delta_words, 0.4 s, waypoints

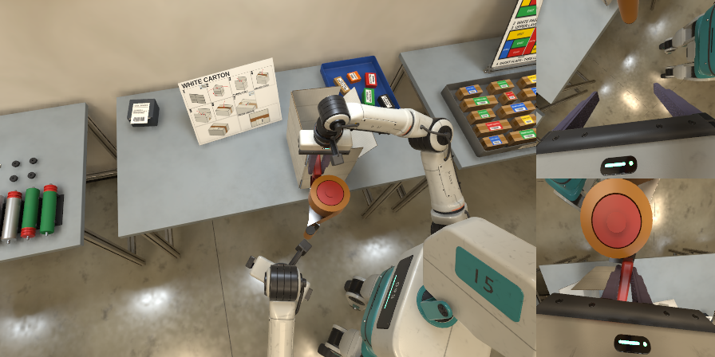R 151 815 411, 0 100 -4, -100 0 0, 22. L 32 865 115, -1 98 18, 88 9 -46, 128. Base. Camera 1264, 1 91 42, 100 -1 0

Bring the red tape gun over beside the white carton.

R away 2 tipnear 1 close 22 L left 1 down 1 away 2 tipaway 0 B553497434
